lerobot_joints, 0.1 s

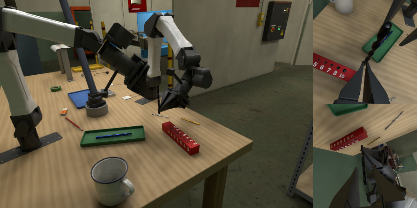R joints 53 -2 109 23 89 1, 308 38 984, 45 62 -64, -80 60 2, 34. L joints 12 10 119 46 44 102, 339 84 921, -9 -72 -69, -100 7 6, 7. Camera 789 -381 1230, -65 64 -41, 71 70 -3
{"right_j1.pos": 53.3, "right_j2.pos": -2.4, "right_j3.pos": 109.4, "right_j4.pos": 23.0, "right_j5.pos": 89.2, "right_j6.pos": 1.2, "right_grip.pos": 45, "left_j1.pos": 12.0, "left_j2.pos": 9.7, "left_j3.pos": 118.8, "left_j4.pos": 46.0, "left_j5.pos": 43.5, "left_j6.pos": 102.0, "left_grip.pos": 9}

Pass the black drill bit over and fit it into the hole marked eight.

{"right_j1.pos": 52.8, "right_j2.pos": 0.5, "right_j3.pos": 108.4, "right_j4.pos": 20.3, "right_j5.pos": 88.1, "right_j6.pos": 1.7, "right_grip.pos": 45, "left_j1.pos": 12.0, "left_j2.pos": 9.7, "left_j3.pos": 118.8, "left_j4.pos": 46.0, "left_j5.pos": 43.5, "left_j6.pos": 102.0, "left_grip.pos": 0}
